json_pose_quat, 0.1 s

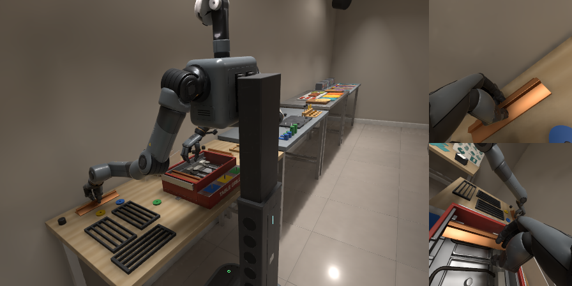R 308 -59 158, 2 8 -100, 41 91 9, 25, tips 17 26 124, 25 68 125, 6 68 124, -13 40 66. L 620 322 28, 9 0 -100, -100 2 -9, 12, tips 16 -32 124, 25 -60 125, 6 -62 124, -13 -40 67. Base. Camera -480 817 656, 55 -76 -33, -82 -57 -6
{"right": {"position": [0.308, -0.059, 0.158], "rotation": [0.003, 0.210, 0.977, 0.044], "gripper": 0.025, "thumb": [0.017, 0.026, 0.124], "index": [0.025, 0.068, 0.125], "middle": [0.006, 0.068, 0.124], "ring": [-0.013, 0.040, 0.066]}, "left": {"position": [0.620, 0.322, 0.028], "rotation": [0.032, -0.699, 0.713, -0.031], "gripper": 0.012, "thumb": [0.016, -0.032, 0.124], "index": [0.025, -0.060, 0.125], "middle": [0.006, -0.062, 0.124], "ring": [-0.013, -0.040, 0.067]}, "base": [0.000, 0.000, 0.000]}

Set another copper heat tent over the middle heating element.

{"right": {"position": [0.316, -0.085, 0.158], "rotation": [0.011, 0.290, 0.956, 0.043], "index": [0.026, 0.068, 0.125]}, "left": {"position": [0.620, 0.323, 0.027], "rotation": [0.033, -0.699, 0.713, -0.032], "gripper": 0.000, "thumb": [0.016, -0.040, 0.123], "index": [0.025, -0.058, 0.124], "middle": [0.006, -0.063, 0.125]}}
